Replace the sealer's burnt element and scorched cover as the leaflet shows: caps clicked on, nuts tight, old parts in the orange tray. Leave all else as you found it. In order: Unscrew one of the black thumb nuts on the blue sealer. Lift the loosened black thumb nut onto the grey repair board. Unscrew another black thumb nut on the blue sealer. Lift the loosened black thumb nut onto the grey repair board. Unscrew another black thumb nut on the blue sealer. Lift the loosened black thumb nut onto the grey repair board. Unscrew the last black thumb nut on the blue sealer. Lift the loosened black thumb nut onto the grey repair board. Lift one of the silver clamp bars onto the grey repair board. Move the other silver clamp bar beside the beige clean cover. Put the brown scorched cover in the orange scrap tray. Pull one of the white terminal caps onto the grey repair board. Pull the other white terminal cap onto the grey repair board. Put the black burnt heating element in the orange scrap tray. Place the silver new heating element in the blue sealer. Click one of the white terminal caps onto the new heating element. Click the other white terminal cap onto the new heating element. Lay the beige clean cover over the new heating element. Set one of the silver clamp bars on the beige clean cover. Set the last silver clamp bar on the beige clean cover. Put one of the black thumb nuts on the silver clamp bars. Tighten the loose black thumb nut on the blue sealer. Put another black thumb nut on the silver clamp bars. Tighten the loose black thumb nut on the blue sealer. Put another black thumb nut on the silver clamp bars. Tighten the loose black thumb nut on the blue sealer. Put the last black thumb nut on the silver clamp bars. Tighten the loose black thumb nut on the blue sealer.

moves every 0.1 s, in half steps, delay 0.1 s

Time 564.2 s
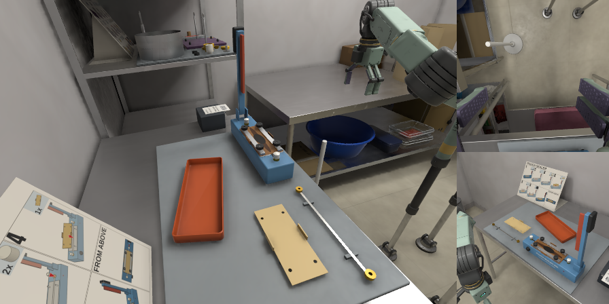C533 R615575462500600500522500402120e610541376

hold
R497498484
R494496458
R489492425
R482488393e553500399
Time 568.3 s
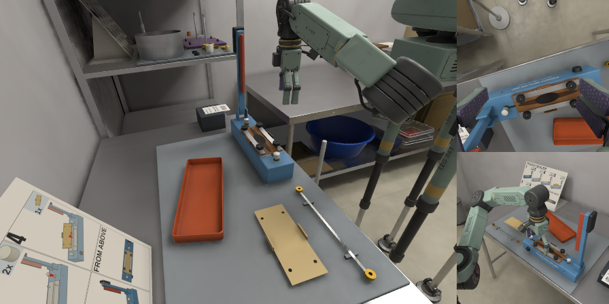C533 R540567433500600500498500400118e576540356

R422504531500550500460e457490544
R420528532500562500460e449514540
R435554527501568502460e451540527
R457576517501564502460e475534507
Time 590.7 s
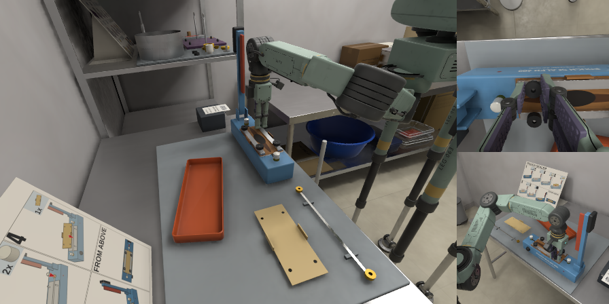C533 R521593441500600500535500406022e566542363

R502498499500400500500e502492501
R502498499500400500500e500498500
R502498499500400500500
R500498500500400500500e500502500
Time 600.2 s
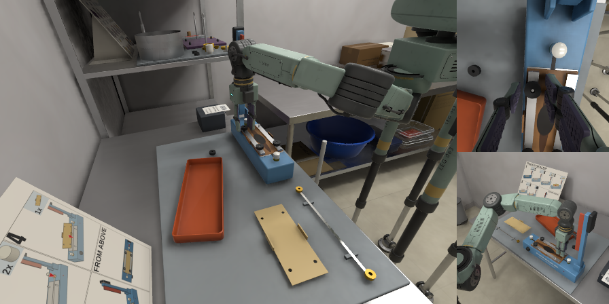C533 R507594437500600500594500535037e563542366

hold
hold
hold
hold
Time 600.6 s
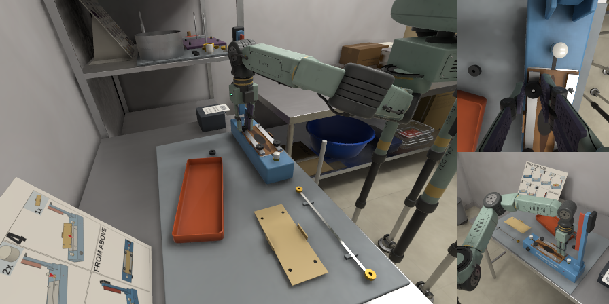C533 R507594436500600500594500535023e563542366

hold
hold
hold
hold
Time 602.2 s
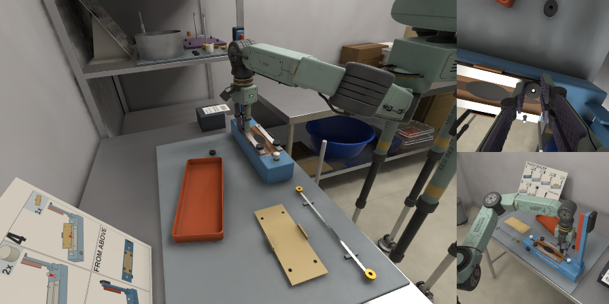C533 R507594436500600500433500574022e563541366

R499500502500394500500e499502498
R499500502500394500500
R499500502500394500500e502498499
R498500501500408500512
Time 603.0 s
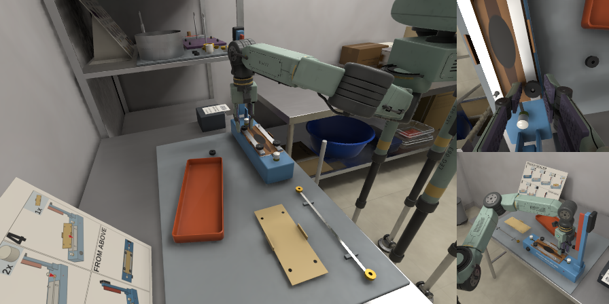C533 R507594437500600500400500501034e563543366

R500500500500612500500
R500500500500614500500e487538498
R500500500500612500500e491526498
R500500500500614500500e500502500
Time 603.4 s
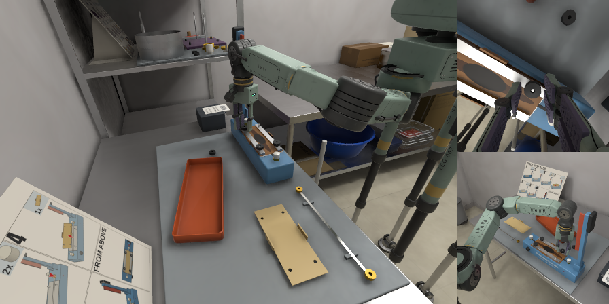C533 R507594436500600500433500574034e560550365

R500500500500612500500
R500500500500612500500e500498500
R500502500500614500500e502494499
R500500500500612500500
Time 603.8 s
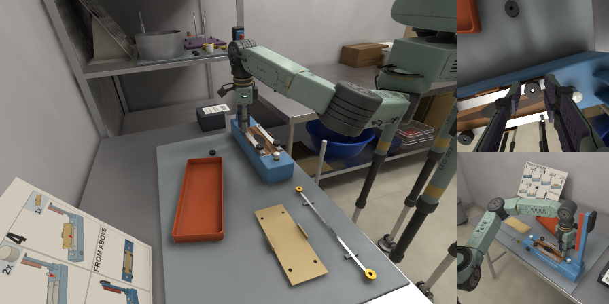C533 R507594436500600500520500598034e560550365

R500500500500612500500e500502500
R500500500500606500466e504492499
R500500500500568500500
R500500500500524500500
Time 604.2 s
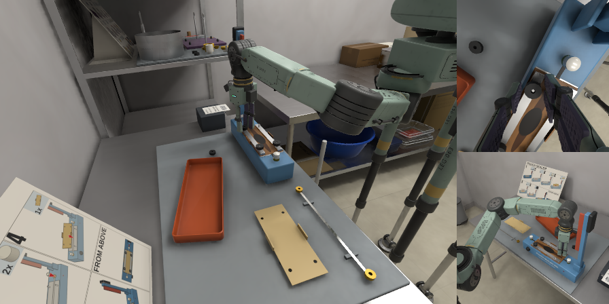C533 R507594436500600500579500562033e560550366

R500500500500466500500
R500500500500424500500
R500500500500404500500
R500500500500400500500
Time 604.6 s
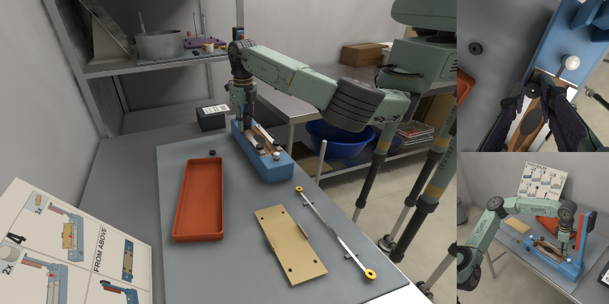C533 R507594436500600500562500579023e561547366

R500500500500398500500
R500500500500402500500
R500500500500400500500e506488500
R500500500500402500500e500502500
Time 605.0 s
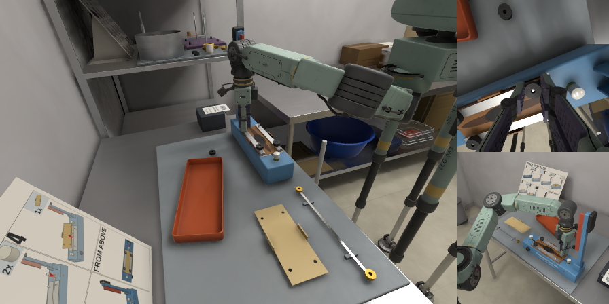C533 R507594436500600500502500600022e563542366

R500500500500400500500
R501500502500402500500e498502501
R501500502500400500500e498504499
R501500502500400500500e496508499
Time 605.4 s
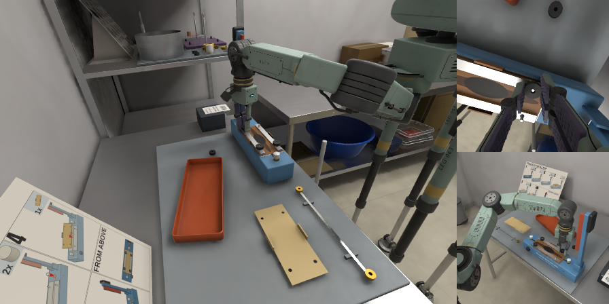C533 R507594436500600500435500576022e563541366

R501500502500402500500e498504501
R500500500500402500500
R500500500500400500500
R500500500500414500512e508476506
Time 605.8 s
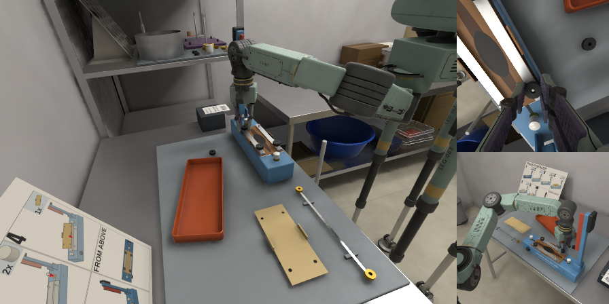C533 R507594436500600500401500513022e564541366

R499500502500490500500
R499500502500568500500
R500500500500604500500
R499500498500612500500
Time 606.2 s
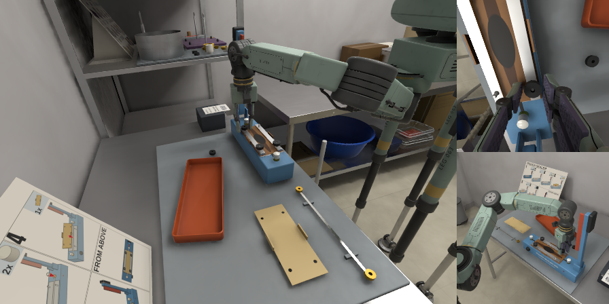C533 R507594437500600500400500501035e564540367

R500500500500614500500
R500500500498612501500
R500500500500612500500e487536498
R500500500500612500500
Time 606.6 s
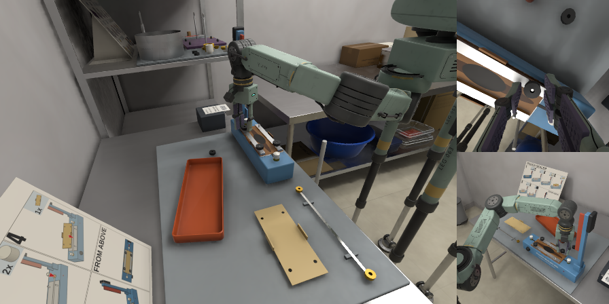C533 R507594437500600500441500581034e560549366

R500502500500614500500e498508499
R500502500500612500500
R502500499500614500500
R500500500500614500500e502496499
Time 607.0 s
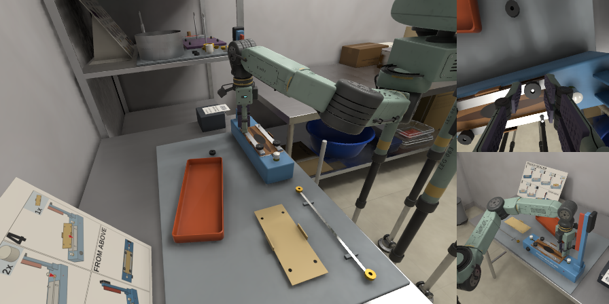C533 R507594436500600500509500600034e560551365

R500500500500614500500
R500498500500606500466
R500502500500568500500
R498500501501522502500
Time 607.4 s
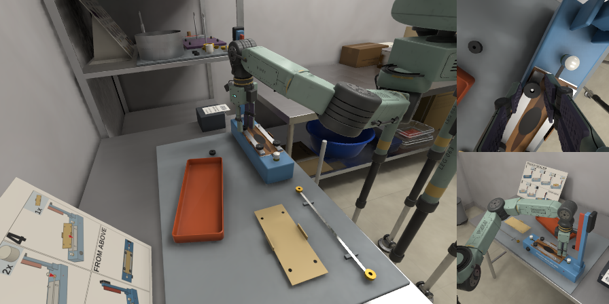C533 R507594437500600500579500561034e559553366

R500500500500466500500
R502500499500424500500
R502500499500404500500
R502500499500400500500
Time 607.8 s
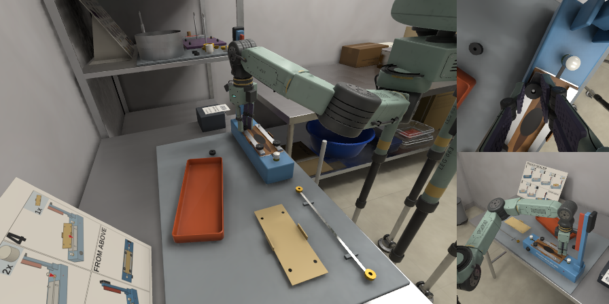C533 R507594436500600500568500573023e560551365

R502500501500398500500
R501500502500400500500
R501500502500400500500
R501500502500402500500
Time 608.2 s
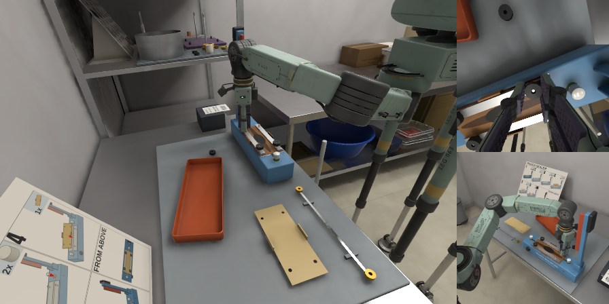C533 R507594436500600500501500600022e562545366

R501500502500400500500e503490503
R501500502500400500500
R501500502500402500500e498502501
R501500502500400500500e496508499
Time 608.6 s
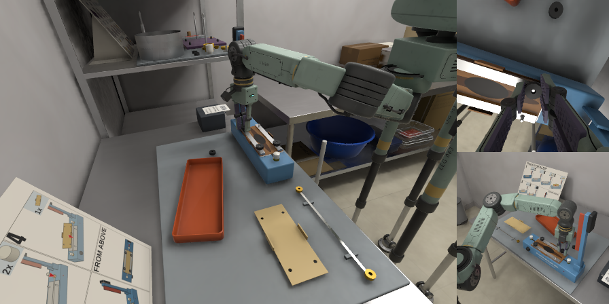C533 R507594436500600500435500576022e563541366

R499500502500400500500
R499500502500400500500e506484505
R499500502500400500500e500500500
R499500502500408500500
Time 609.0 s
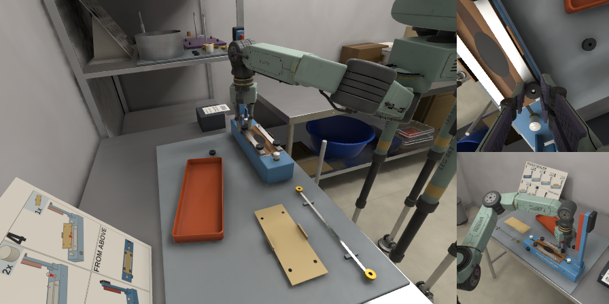C533 R507594436500600500401500512022e564540367

R499500502500440500500
R498500501500478500500
hold
hold
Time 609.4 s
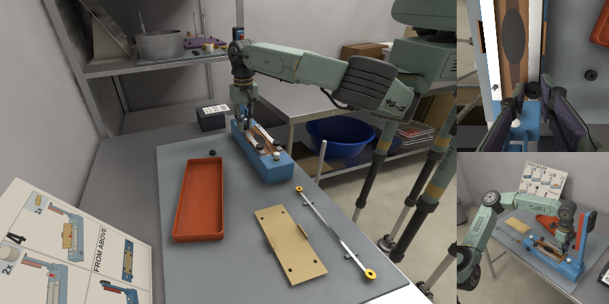C533 R507594436500600500405500469022e564539367

R498500501500546500512e493522496
R498500501500594500500
R498500501500612500500
R500498500500612500500
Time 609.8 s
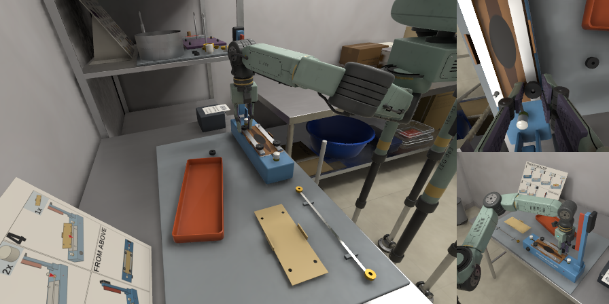C533 R507594436500600500401500511034e562544366

R500500500500614500500
R500500500500614500500
R501502502500610500500
R501500502500614500500e498508499
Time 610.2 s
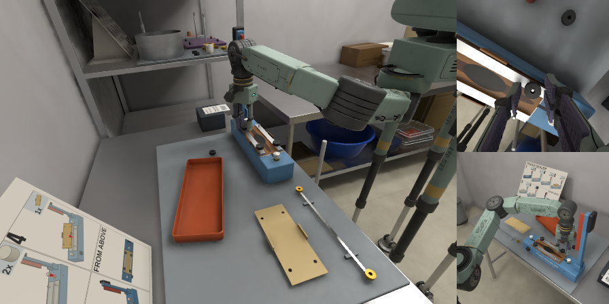C533 R507594436500600500433500574034e560549366

R500500500500614500500
R499500498500612500500e499506498
R500500500500614500500e502496499
R500500500500612500500
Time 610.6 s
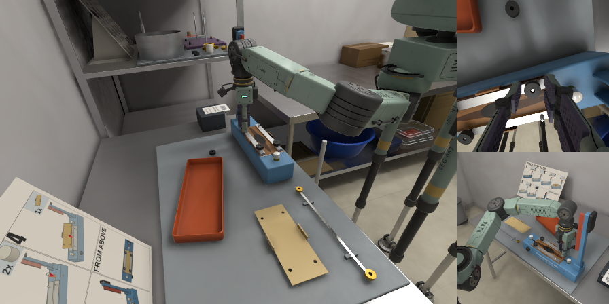C533 R507594437500600500510500600034e560551365

R500500500500612500500e502498499
R500500500500608500466e502492501
R500498500500566500500
R500500500500520500500
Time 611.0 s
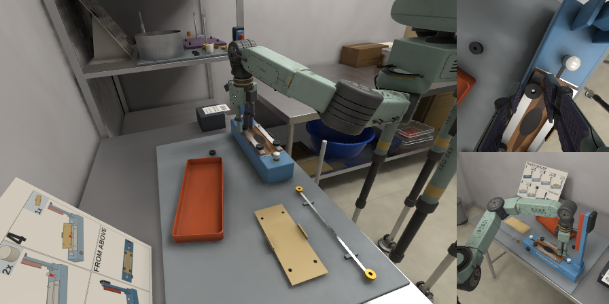C533 R507594436500600500579500561034e560550366

R500502500500466500500
R500500500500424500500
R500500500500404500500
R500500500500400500500
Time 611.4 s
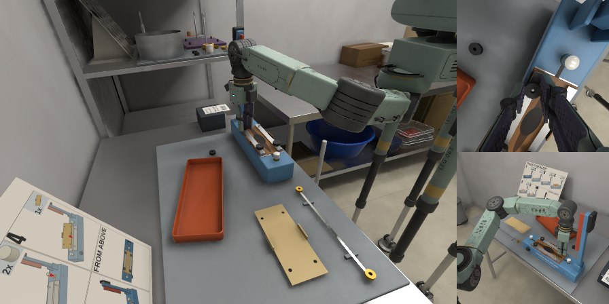C533 R507593437500600500568500573023e561548366

R500500500500400500500
R500500500500400500500
R500500500500400500500e502492501
R500500500500400500500e500500500
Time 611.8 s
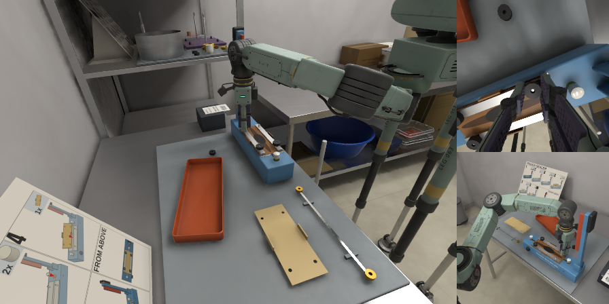C533 R507593436500600500492500600022e563542366

R500500500500402500500e502494501
R500500500500402500500e500500500
R500500500500402500500e500498500
R500500500500400500500e498502501
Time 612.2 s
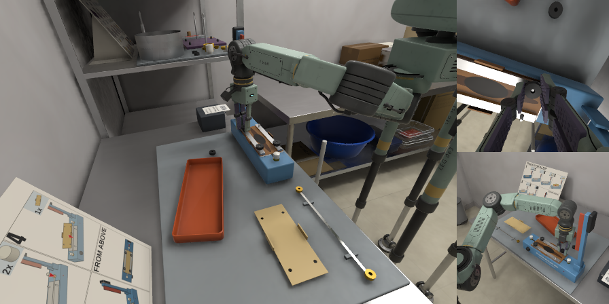C533 R507593436500600500435500576022e563542366

R501500502500400500500e498504501
R501500502500402500500
R501498502500402500500
R500498500500416500512
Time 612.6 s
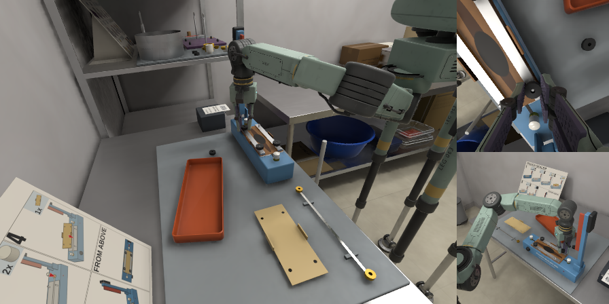C533 R507593436500600500401500512022e564541366

R500498500500486500500
R500498500500566500500e488526495
R500500500500606500500
R498502501500614500500
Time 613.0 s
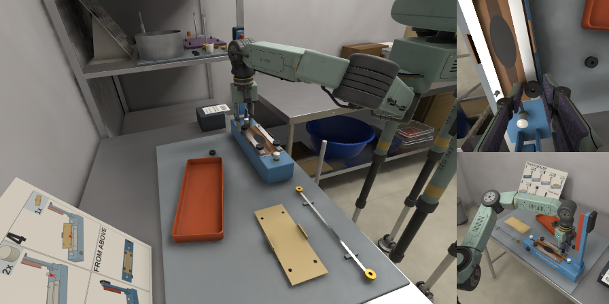C533 R507593436500600500400500500034e564540367

R500500500500614500500
R500500500500614500500
R500500500500612500500
R500500500500614500500
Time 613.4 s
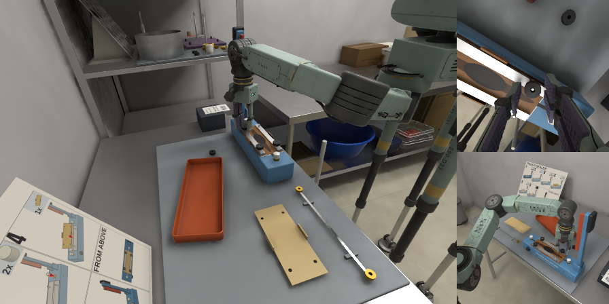C533 R507593437500600500433500574035e561547366

R500500500500612500500e496508501
R500500500500612500500
R500500500500610500500
R500500500501614502500e502496499
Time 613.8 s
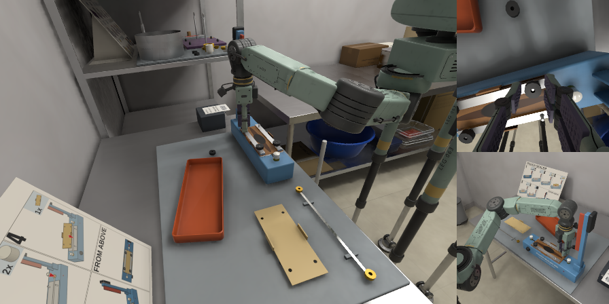C533 R507593436501600500509500600035e560550366

R500500500501610502500
R502498499500606500466
R500502500500570500500
R498502501500522500500
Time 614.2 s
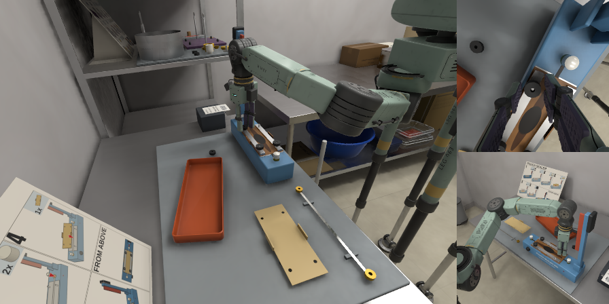C533 R507593437500600500583500556031e559553365

R500500500500464500500
R501498502500424500500
R500498500500404500500
R501498502500400500500
